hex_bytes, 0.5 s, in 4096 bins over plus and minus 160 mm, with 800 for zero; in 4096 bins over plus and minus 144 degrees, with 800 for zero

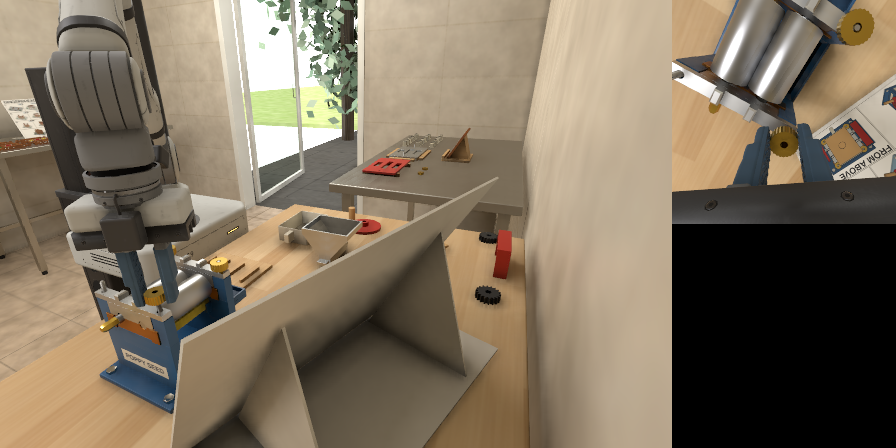R -220 236 354, 0 100 0, 98 0 18, 24. Base. Camera 1245, -1 39 92, 100 2 0

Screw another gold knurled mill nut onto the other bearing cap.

7FB7FC87480080180EFF4800800800
